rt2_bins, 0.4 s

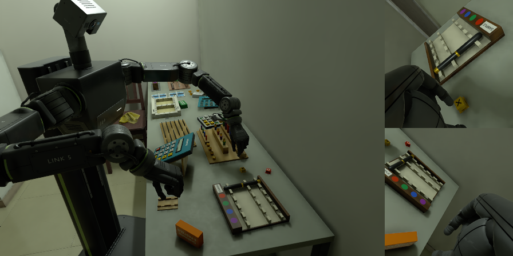R 472 -317 212, 0 0 -100, 91 42 0, 14, tips 13 21 105, 13 58 106, 6 36 62, -8 33 55, -18 33 50. L 594 129 70, -1 0 -100, -53 85 0, 17, tips 13 -18 105, 13 -59 105, 5 -37 62, -8 -34 55, -18 -33 50. Base. Camera 674 -757 640, -26 85 -45, 96 25 -7

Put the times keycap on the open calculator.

0 128 128 128 128 128 128 213 128 128 128 128 128 128 128 128 128 128 128 128 128 128 128 139 115 112 128 128 127 201 128 128 128 128 128 128 128 128 128 128 128 128 128 128 128 128 128 128
